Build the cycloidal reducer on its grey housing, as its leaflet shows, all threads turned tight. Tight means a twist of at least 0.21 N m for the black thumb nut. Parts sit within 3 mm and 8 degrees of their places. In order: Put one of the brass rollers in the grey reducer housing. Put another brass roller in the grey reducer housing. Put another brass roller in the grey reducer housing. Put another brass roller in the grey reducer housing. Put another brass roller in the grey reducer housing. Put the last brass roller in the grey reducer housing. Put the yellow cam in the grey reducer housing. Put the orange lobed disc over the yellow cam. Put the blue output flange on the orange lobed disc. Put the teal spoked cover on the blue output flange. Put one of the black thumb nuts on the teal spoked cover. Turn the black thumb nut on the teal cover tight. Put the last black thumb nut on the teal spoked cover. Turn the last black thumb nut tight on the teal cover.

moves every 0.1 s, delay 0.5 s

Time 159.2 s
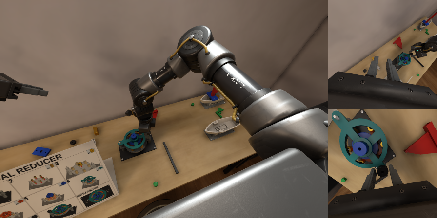C548 R481655343500600500500500600036e528545347 L396578341533577555586500449023e351545251

R501500500500442500500
R500499500500461500500
R500500500500482500500
hold
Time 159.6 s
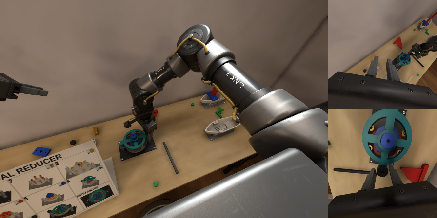C548 R481654343500600500427500569036e528544347 L396578341533577555586500449023e350545251

hold
hold
R500500500500523500464
R500500500500545500500
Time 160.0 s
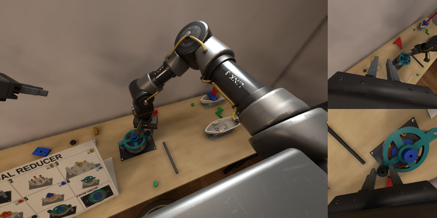C548 R482655343500600500400500504036e526541346 L396578341533577555586500449023e351545251

R500500500500560500500
R501500500500561500500
R500500500500562500500
R500500500500561500500
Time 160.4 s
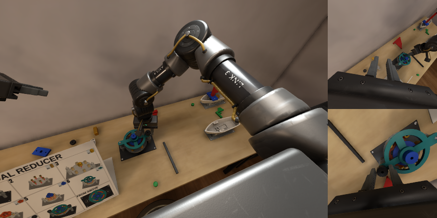C548 R481655343500600500400500501036e526541346 L396578341533577555586500449023e350545251

R500500500500562501500e508513503 Le500500500
R500500500500561501500
R500500500500562501500
R500500500500561500500
